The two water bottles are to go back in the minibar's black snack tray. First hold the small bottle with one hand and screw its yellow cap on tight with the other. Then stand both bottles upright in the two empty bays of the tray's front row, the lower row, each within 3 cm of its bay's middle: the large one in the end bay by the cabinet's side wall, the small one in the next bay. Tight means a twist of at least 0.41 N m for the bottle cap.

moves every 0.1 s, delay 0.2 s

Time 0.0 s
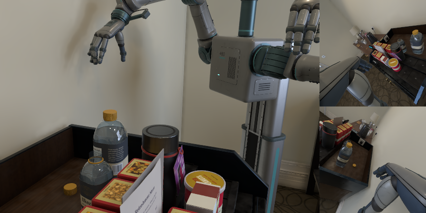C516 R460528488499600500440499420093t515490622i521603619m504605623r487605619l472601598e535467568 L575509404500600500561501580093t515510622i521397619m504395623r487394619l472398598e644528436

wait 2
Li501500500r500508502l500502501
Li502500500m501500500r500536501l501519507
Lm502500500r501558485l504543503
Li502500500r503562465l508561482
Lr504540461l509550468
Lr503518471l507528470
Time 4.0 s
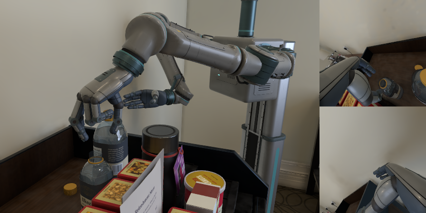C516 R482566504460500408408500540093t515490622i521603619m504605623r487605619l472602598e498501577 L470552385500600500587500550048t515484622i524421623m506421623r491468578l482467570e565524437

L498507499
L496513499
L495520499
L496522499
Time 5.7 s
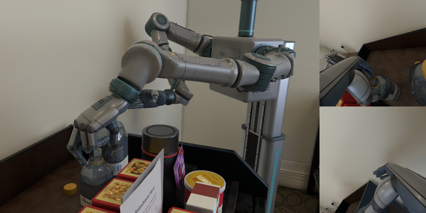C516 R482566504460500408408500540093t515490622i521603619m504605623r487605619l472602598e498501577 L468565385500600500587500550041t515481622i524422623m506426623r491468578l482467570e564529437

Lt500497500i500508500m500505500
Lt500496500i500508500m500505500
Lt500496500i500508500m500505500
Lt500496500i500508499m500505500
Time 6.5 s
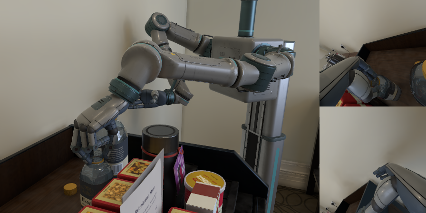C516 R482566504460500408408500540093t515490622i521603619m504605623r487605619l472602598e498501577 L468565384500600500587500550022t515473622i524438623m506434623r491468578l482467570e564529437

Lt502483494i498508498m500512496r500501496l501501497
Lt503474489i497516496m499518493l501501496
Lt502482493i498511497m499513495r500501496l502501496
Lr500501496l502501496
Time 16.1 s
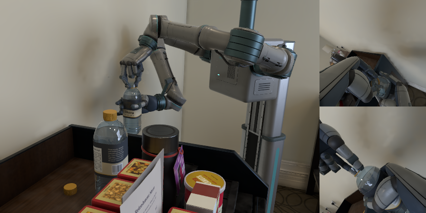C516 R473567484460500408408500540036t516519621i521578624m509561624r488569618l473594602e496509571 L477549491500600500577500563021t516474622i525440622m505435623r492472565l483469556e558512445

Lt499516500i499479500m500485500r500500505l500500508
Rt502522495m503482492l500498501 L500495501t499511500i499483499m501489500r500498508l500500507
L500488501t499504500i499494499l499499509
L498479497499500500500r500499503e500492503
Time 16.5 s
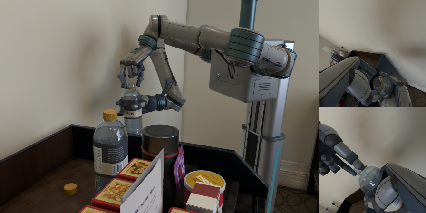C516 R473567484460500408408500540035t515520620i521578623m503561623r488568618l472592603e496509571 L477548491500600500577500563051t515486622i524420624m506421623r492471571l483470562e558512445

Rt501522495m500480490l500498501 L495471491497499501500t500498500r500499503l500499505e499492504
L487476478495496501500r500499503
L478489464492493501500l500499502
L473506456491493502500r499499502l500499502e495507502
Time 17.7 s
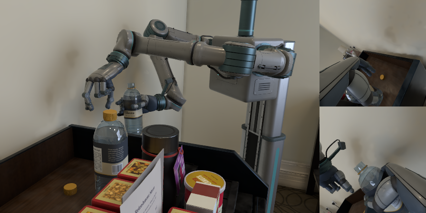C516 R473567484460499408408500540035t516520620i521580623m500560623r487568619l472586605e496509571 L453565447500598482568514572050t515485622i524419623m506420623r491468578l482468570e554523446

Rt501521495i500497500m504483492r500501500 L480544462498499501500e490520511
Rr501497500l500504499 L482540464498499501500e488519514
Rt500521495l500506499 L484535469498499501500e487517517
L488529475e490514516
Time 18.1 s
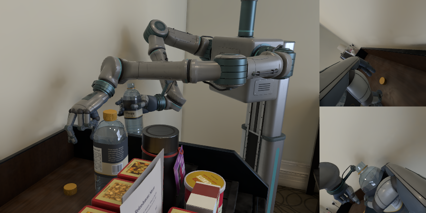C516 R473566484460499408408500540034t516520620i521579623m501560623r487570619l472585605e496509571 L445581433500598480566515573050t515485622i524419623m506420623r491468578l482468570e550532451

Rm504482491r500502500 L491520483
L495511490499500501500
Rm504481491l500499500 L498504496
Rr500498500 L500501499499500501500
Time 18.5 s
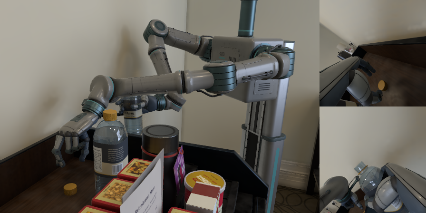C516 R473567484460499408408500540034t515521620i521579623m502561623r487570619l472590604e496509571 L441590425500598479566516574050t515485622i524419623m506420623r491468578l482468570e545536457

Ri500499500m500480490r500496499
Rt502520496i499499500m495482492r500497499l500503499
Rt502521495m495482491r500501500l500504499
Ri499500500m496477488r501500500
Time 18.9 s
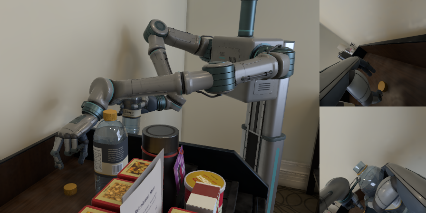C516 R473566484460499408408500540034t515521620i521578623m506561624r487569619l472590604e496509571 L441590424499598478566517573050t515485622i524419623m506420623r491468578l482468570e545536457

Rt502520496m501479490 L501503498
L500507495
Rr500499500l500499501 L500515491
L500521488
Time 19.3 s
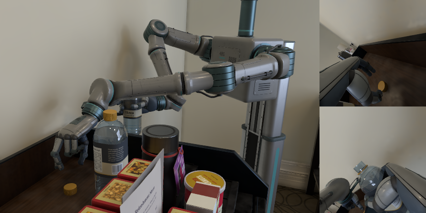C516 R473566484460499408408500540034t516521620i521579623m507561624r488569619l472593603e496509571 L441593423499598478566517574050t515485622i524419623m506420623r491468578l482468570e545537458

L500524488
Rm498479489r499501500l500498501 L500523492
L501518496
L501515499
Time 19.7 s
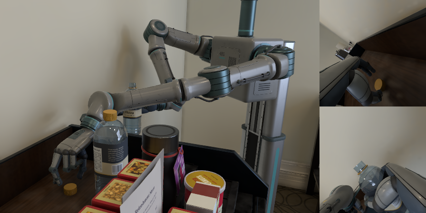C516 R473566484460499408408500540034t516521620i521579623m507561624r488569619l472591603e496509571 L441602419499598478566517574050t515485622i524419623m506420623r491468578l482468570e543542463

L500508500
Ri501499500m498478489r500499500l500498501
L500503500
hold
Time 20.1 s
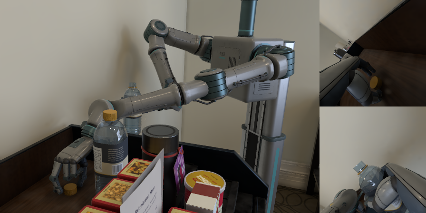C516 R473566484460499408408500540034t516521620i521579623m506561623r487569619l472589604e496509571 L441605419499598478566517574049t515484621i524419623m506420623r491468578l482468570e541544466

Lt501501501
Rm501480489r500502500l500498501
Li500501500m500502500
Lt501497500i500505500m500505500
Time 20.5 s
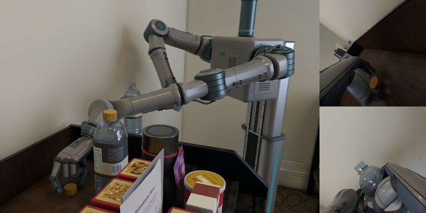C516 R473566484460499408408500540034t515521620i522579623m503560623r487569619l472588605e496509571 L441605419499598478566517574049t514484622i524419623m506420623r491468578l482468570e541544466

Rt501520496i500497500m505484492r501498500l500498500 Lm500505500
Li500505500m500505500
Lt501497500i500505500m500505500
Rt500520496i500499500m503481491r500501500l500504499 Li500505500m500505500
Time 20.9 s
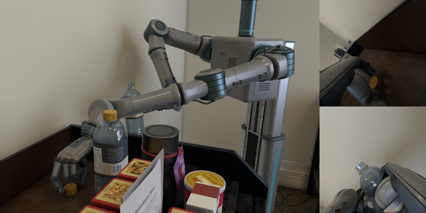C516 R473566484460499408408500540034t516521620i522579623m502560623r487569619l472585605e496509571 L441605419499598478566517574044t514483622i524424623m506426623r491468578l482468570e541544466

Rr500503500l500506499 Lt501502500i500505500m500505500
Li500505500m500505500
Rm502480490r500499500 Li500505500m500505500
Rr500497500l500499500 Li500505500m500505500
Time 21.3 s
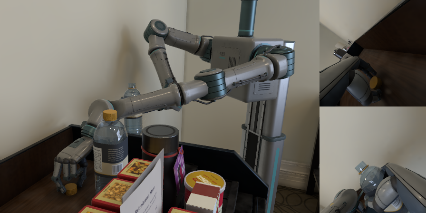C516 R473566484460499408408500540034t515521620i522579623m503561623r488571619l472590604e496509571 L441605419499598478566517574037t514483621i524431623m506432623r491468578l482468570e541544466

Lt501502501i500505500m500505500
Li500505500m500505500
Rt501519496i500497500r501502500l500503499 Li500506499m500506500
Li500505499m500501500
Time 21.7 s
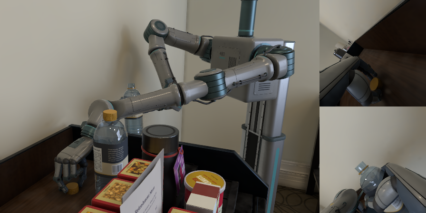C516 R473566484460499408408500540034t514521620i522579623m500560623r487569619l472589604e496509571 L441605418499598478566517574032t514483621i524436623m506437623r491468578l482468570e541544466

Li500504499
Rr501498500l500502499 Li500501500
Lt501494499i499499500m500506498
Lt502485497i498503499m499510496r500501496l501500497
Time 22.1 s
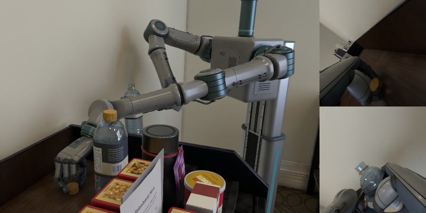C516 R473566484460499408408500540034t514521620i522579623m500560623r487570619l472592603e496509571 L441605418499598478566517574030t514484622i524440622m506438624r491468578l482468570e541544466

Rr500501500l500503499 Lt502477495i498508498m499514495l502501496
Lt502477494i498509497m499514494r500501496
Lt502477494i499510497m499515494r500501496l502500496
Rt500519497i499498501m505480490r501499500 Lt502477494r500501496l501500496
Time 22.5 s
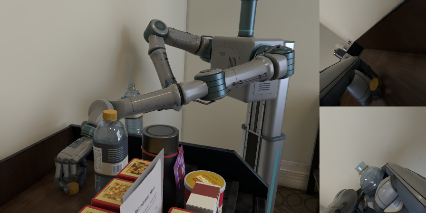C516 R473566484460499408408500540034t514521620i522578623m500560623r487570619l472595602e496509571 L441605419499598478566517574026t515481621i523441622m506439623r491469575l483469566e541544466

Rr501498500l501499501 Lr500501496
Lr500501496l501501496
R500499500501500500500t501521496r501500500 L501498501i498508498r500501496l501500496
R500500501502500501500r500502500l500498501 L501491504
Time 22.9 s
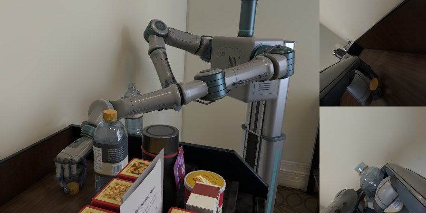C516 R473566484460499408408500540037t513519621i521581624m501559623r487569619l472595602e496509571 L441605419499598478566517574025t515481621i524442622m505440624r491470571l483469562e541544466

R499500501503500501500 L500480508t501480495i498506498m501513494r500501496l500500497
R499499502504500502500i499494500r500499500 L501468513t500483497i499504499m501511496r500500496e509486480
R499498503504500503500 L505459521r500500496e512483476
R500499502504500503500r500498500l500498501 L509453528t500481496i499505499m499511495r500500496
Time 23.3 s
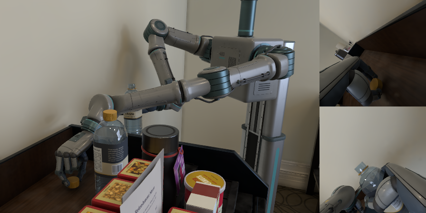C516 R472567484460502408408496540036t513519621i521581624m501559623r487571619l472593603e497508571 L441598422499597478566517573026t515482622i523442622m506440624r491471567l483469558e544540459

R500499501503500502500m504480489r501500500 L513454534t501479494i499506498m499513494
R499499501503500502500 L517456538t501476494i499507498m499514494r500500497
L520456542t501475493i499508498m499514493e511482487
Ri500498500l500498501 L521458542t501476493e507484492
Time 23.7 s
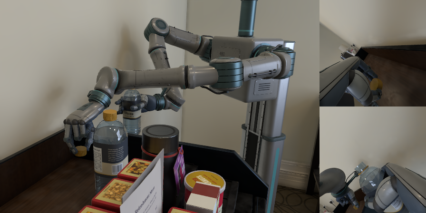C516 R472567485460504409409491540035t514519621i520579624m502559623r488570619l472591604e497507570 L446578436498597477566518573026t515482622i523442622m506440624r492471565l483469556e550530450

L521459541m499515493e505482496
L521459542501500499500e503480499
L521459543e500480503
Rl500498501 L522459544502500499500e499478505
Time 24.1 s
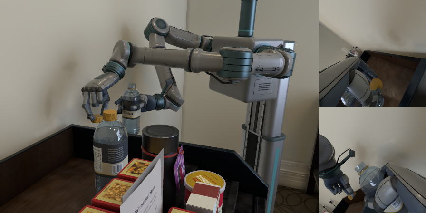C516 R472567485460504409409490540035t514519621i520579624m503559623r488570619l472589604e497507570 L455560453498597478566518573025t515481622i523442622m505440624r492471564l483469556e554523447

L523461544504499499500e500477506
L523464544506499499500e500475508
L524469543509500499500e502477506
Rl500498500 L525477541512499500500e505480503
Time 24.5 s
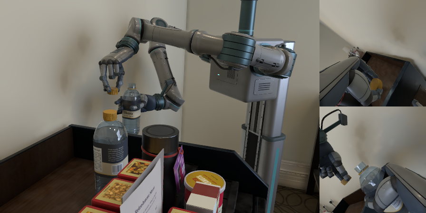C516 R472567485460504409409490540035t514519621i520579624m503559623r488570619l472587605e497507570 L465544472498598482565515574025t515481622i523442622m505440624r492471564l483469556e554513449

L523487535513499500500e505486501
L518496527512499499500e504493499
Rl500504499 L511504517508499499500
Rl500506499 L506510508504499500500t499480495i499505499m501513495
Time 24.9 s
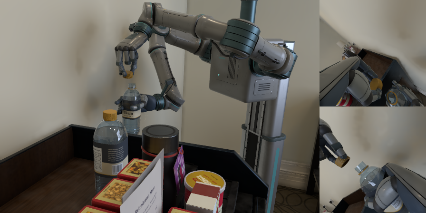C516 R472567485460504409409490540035t514519621i520579624m503559623r488570619l472585605e497507570 L474537488497600499565502576025t515481622i523442622m505440624r492471564l483469556e556507449

L503509504t499483496i499503499m501511495
L501504502501500499500
Rl500499500
hold
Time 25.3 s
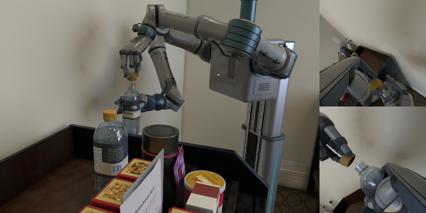C516 R472567485460504409409490540035t514519621i520579624m503559623r488570619l472591604e497507570 L476540490498600503564499577026t513482622i523442622m507439624r492471564l483469556e556507448

hold
Rl500503499
hold
hold
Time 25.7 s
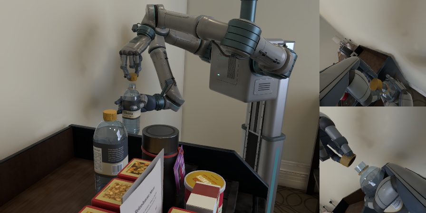C516 R472567485460504409409490540035t514519621i520579624m503559623r488570619l472590604e497507570 L476540490498600503564499577026t513482622i523442622m507439624r492471564l483469556e556507449

R501498501
Lt502482496
hold
hold
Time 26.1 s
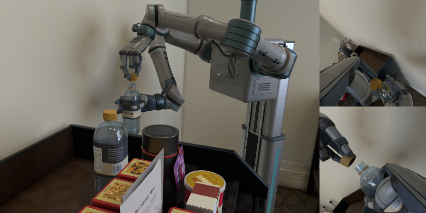C516 R472567485460504409409490540035t514519621i520579624m503559623r488570619l472593603e497506570 L476540490498600503564499577026t513482622i523442622m507439624r492471564l483469556e556507449

hold
L501503500
R501499500 L501505500
L500506500
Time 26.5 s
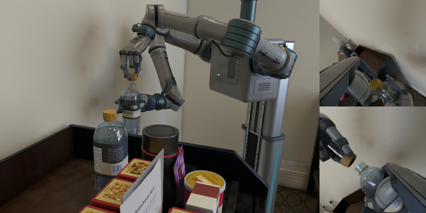C516 R472567485460504409409490540035t514519621i520579624m503559623r488570619l472593603e497506570 L476541490498600503564499577026t514482622i523442622m507439624r492471564l483469556e556507448

L500505501
L501505501
L501505501
L500504501
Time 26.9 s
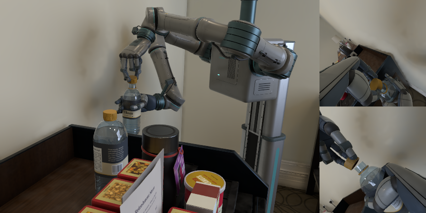C516 R472567485460504409409490540035t514519621i520579624m503559623r488570619l472593603e497506570 L476543490498600503564499577026t514482622i523442622m507440624r492471564l483469556e556508448

L499502502
L499501504
L500501504499500500500e497503502
L500501504495498499500
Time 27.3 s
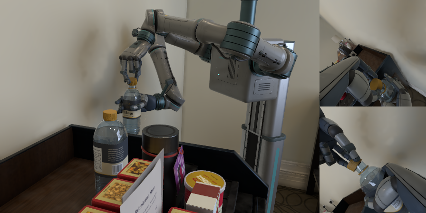C516 R472567485460504409409490540035t514519621i520579624m503559623r488570619l472593603e497506570 L475545491498600503564499577026t514482622i523442622m507440624r492471564l483469556e556508449

L500502503491495498500
L499502503489492497500
L500503503489490496500
L500503502490488496500t503482496i500503499m499512495
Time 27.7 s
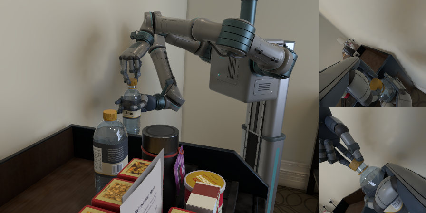C516 R472567485460504409409490540035t514519621i520579624m503559623r488570619l472593603e497506570 L475546492501600492559506581026t514482622i523442622m507440624r492471564l483469556e552505455

L500503501492487497500e492477531
L500503499495487499500e496477528
L500503499498488500500t501481495m499513494
L501501499500493500500t501479495i499504499m499514494e499492512
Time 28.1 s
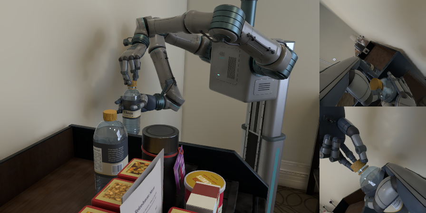C516 R472567485460504409409490540035t514519621i520579624m503559623r488570619l472593603e497506570 L475547492508598481543514589026t516481622i524442622m507440624r492471564l483469556e549495467

Lt501477494i499505499m498515493
Lt501476493
hold
L500501500
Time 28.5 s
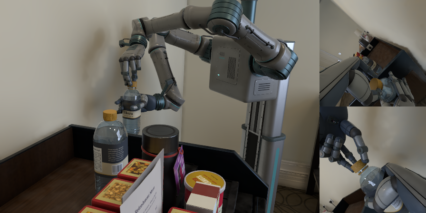C516 R472567485460504409409490540035t514519621i520579624m503559623r488570619l472593603e497506570 L475547492510598482537513592025t515481622i524443622m505440624r492471564l483469556e549493470

L500501499502500501500
L500501498504500501500e504497495
L501502498505500501500e506495495
L501501499505500502500
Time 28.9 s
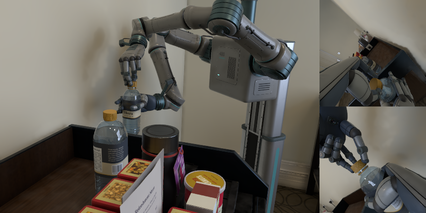C516 R472567485460504409409490540035t514519621i520579624m503559623r488570619l472593603e497506570 L475548492509599486537510592024t515481621i524443622m505440624r492471564l483469556e550493469

L501501499
Lt500477494m501516493
L500501500
hold
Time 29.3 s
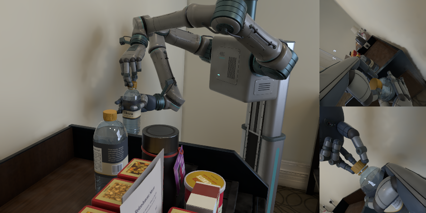C516 R472567485460504409409490540035t513519621i520579624m503559623r488570619l472593603e497506570 L475548491507599490537507593025t515481622i524443622m506440624r492471564l483469556e551492467

hold
L500501501500509500500
L500501502500519500500
L500502501499530500500
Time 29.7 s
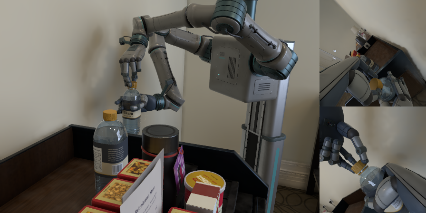C516 R472567485460504409409491540035t513519621i520579624m503559623r488570619l472593603e497506570 L475548492507599489542507591025t515481622i524443622m508440624r492471564l483469556e551493466

L500502502499540500500e513528459
Rt503521496i501498500 L500502503499544499500
L500502503499545500500e519537460
L501502503500545500500
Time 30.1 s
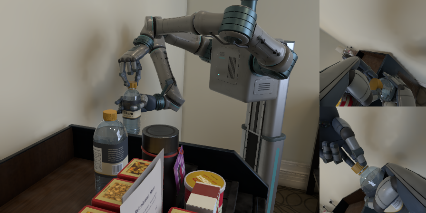C516 R472567485460504409409491540035t514519621i520579624m503559623r488570619l472593603e497506570 L475548493500599485586507550025t515481622i524443622m508440624r492471564l483469556e557502451

L502502503500545500500e522534470
L502502503499546500500
L503502502499545500500e517530482
L503502502500545500500
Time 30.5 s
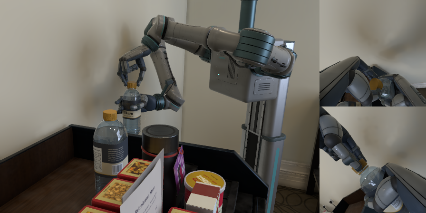C516 R472567485460504409409491540035t514520621i521579623m503559623r488570619l472593603e497506570 L475548494493599487600507495025t515481622i524443622m508440624r492471564l483469556e565516438

L502502501500544500500t500476493i499503499m497516492e508526492
L502502501500545500500
L502502500500545500500
L503502500500545500500e486516508
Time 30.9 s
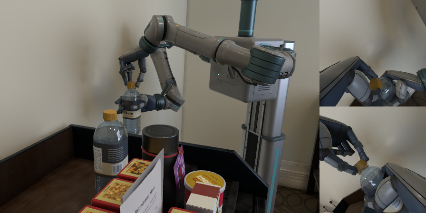C516 R472567485460504409409491540035t515520621i521579623m503559623r488570619l472593603e497507570 L476548495486599492576505435025t515481622i524443622m506440624r492471564l483469556e568526435

L503502500500545500500
Rt500521495 L502502499500545499500e474509519
L502502499499546499500
L502502499499545500500
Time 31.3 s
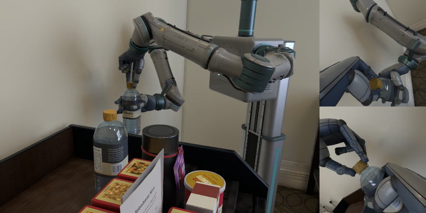C516 R472567485460504409409491540035t515520621i521579623m503559623r488570619l472593603e497506570 L477548495485599501520504402025t516480622i523442622m505440624r492471564l483469556e561530440

Re500499501 L502501499500544500500t498477493i499505499e470491531
L501501498500537500500
L500501499499528500500
L500501500499516500500t497478494
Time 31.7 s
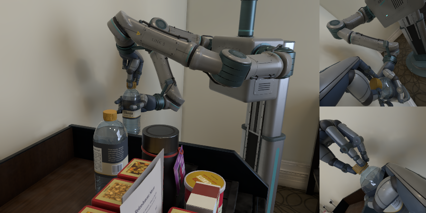C516 R472567485460504409409491540034t515520621i521579623m503560623r488570619l472593603e497507571 L478549494488599509460504408024t516480621i523442622m505440624r492471564l483469556e549527451

hold
hold
hold
L500500500
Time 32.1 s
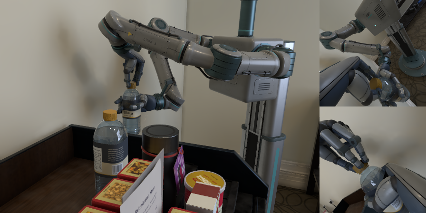C516 R472567485460504408409491540034t515521621i521579623m503560623r488570619l472593603e497507571 L478548494489599510448503415025t515480621i523442622m505440624r492471564l483469556e547525455

Lt496478494m500517492
hold
hold
Lt497481495i500504499m501515493
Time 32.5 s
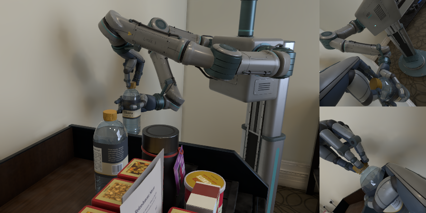C516 R472567485460504408409491540034t515521621i521579623m503560623r488570619l472593603e497507571 L478548494489599510448503415025t515480621i523442622m504440624r492471564l483469556e547525455

L500502501500499500500t499492499i500501500m501506498r500500499
L500502501500496500500t500501500i500499500m500499500r500500501l499500500
L500501501500492500500t500503500i500497501m499497500r499500500l499500500
Rt499520496i500498500 L500501501500486499500t500504500i500495501m499495500r500500499l501500500
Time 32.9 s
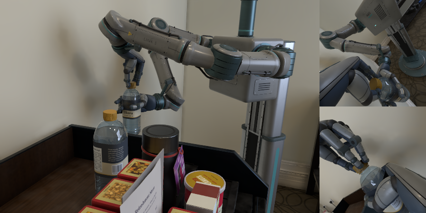C516 R472567485460504408409491540034t515521621i521580623m503560623r488570619l472593603e497507571 L478549494489599510450503413026t514481622i524441622m505439624r492471565l483469556e547525454

L500501501499479499500t500509500i501482501m500487499r500500503l500499504
L500500500499466499500i500481500m501486499r500499507l501500508e521508475
L500499500499455498500t500501500i499488500m502490499r500499506l500499510
L500499500500450498500t500494500i499497499l500500506e530503472
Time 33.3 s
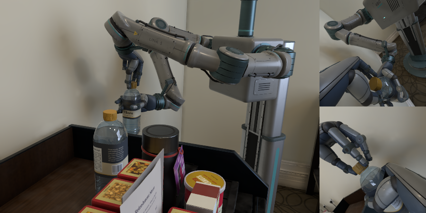C516 R472567485460504408409491540034t514520621i521579623m503560623r488570619l472593603e497506571 L478549494489599504481502402048t515489622i524426624m504427624r492471568l482469560e553527447

L499499500500449498500t501492500r500499503
L499499500501448498500r500499503l500499502e526492481
L499499500501448498500l500499502
L499500500501448498500r500499503l500499502e516479492
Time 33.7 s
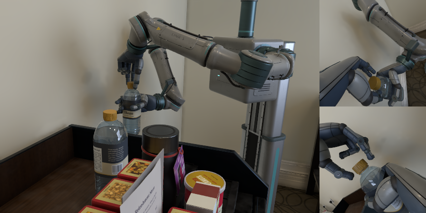C516 R472566485460504409409490540034t514520621i521579623m503560623r488570619l472593603e497506571 L477549494493600497553501415045t515483622i523423623m506423623r492470574l482469565e565526437

L499499500502448499500t500499500r499499503l500499502
L499499500502447499500l500499504e501474504
L499499499502448499500
L499499500502449500500r500500501l500500501e487470517
